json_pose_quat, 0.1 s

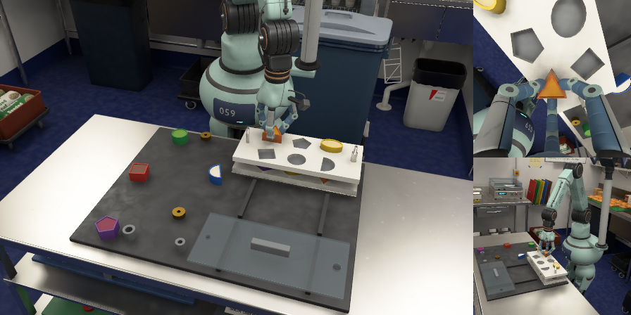R 353 189 96, 1 0 -100, 50 -87 0, 25, tips 0 -20 146, 17 10 146, -18 11 146. Base. Camera 1255 361 711, -76 -23 -61, -29 96 0
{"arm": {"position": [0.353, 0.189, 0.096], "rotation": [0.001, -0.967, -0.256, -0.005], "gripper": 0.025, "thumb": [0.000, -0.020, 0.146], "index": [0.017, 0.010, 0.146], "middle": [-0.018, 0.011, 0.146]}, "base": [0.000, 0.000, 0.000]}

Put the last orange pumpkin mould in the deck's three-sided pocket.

{"arm": {"position": [0.353, 0.189, 0.090], "gripper": 0.010, "thumb": [0.000, -0.009, 0.141], "index": [0.004, 0.001, 0.139], "middle": [-0.005, 0.003, 0.139]}}
